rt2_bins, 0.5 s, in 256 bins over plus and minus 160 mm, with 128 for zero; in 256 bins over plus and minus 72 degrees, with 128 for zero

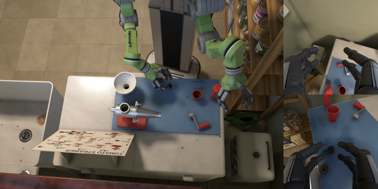R 322 83 65, 3 70 -71, 100 -4 0, 35, tips 18 -26 146, 18 25 146, -18 25 146, -18 -25 146. L 451 413 339, 56 32 -77, 50 -87 0, 62, tips 19 39 146, 18 -39 146, -18 -39 146, -18 39 146. Base. Camera 851 258 1424, -29 -20 -94, -31 95 -10

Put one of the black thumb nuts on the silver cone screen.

0 129 146 111 129 128 127 183 128 128 128 128 128 128 128 128 128 128 128 128 128 128 128 128 128 128 130 128 128 128 128 128 128 128 128 128 128 128 128 128 128 128
